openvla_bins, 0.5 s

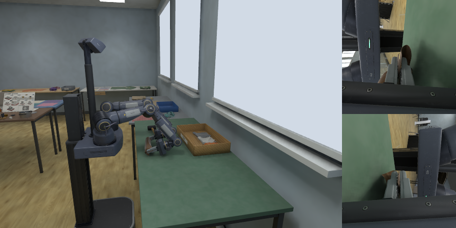R -165 276 1531, -95 32 -6, -29 -91 -28, 4. L -198 217 1762, -95 32 -6, 29 92 28, 4. Base. Camera 688, 0 -97 -25

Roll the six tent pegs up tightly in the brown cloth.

134 129 130 129 129 123 0 134 129 130 129 129 123 0 128 128 128
